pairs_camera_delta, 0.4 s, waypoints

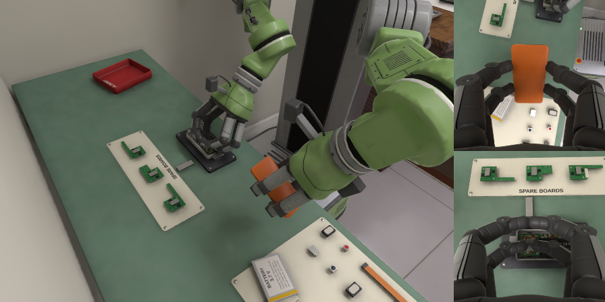R -48 -11 693, -55 81 22, -59 -56 58, 0, tips 18 -7 132, 18 6 132, -18 10 131, -18 -10 131. L 81 54 502, -40 35 85, 70 -48 53, 40, tips 18 28 146, 18 -28 146, -18 -28 146, -18 28 146. Base. Camera 503, 1 -73 -69

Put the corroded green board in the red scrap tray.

R: position x=-18 y=-43 z=-14 rotation rx=+0.1 ry=+0.2 rz=-0.3 grip=+1 thumb thumb_x=+0 thumb_y=+0 thumb_z=-2 index index_x=+0 index_y=-2 index_z=-2 middle middle_x=+0 middle_y=-5 middle_z=-2 ring ring_x=+0 ring_y=+5 ring_z=-2 | L: position x=+1 y=+0 z=+0 rotation rx=-0.4 ry=+0.4 rz=+0.0 grip=-15 thumb thumb_x=+0 thumb_y=-14 thumb_z=-4 index index_x=+0 index_y=+20 index_z=-6 middle middle_x=+0 middle_y=+21 middle_z=-6 ring ring_x=+0 ring_y=-20 ring_z=-6 | base forward=+0 left=+0 turn_left=+0.0
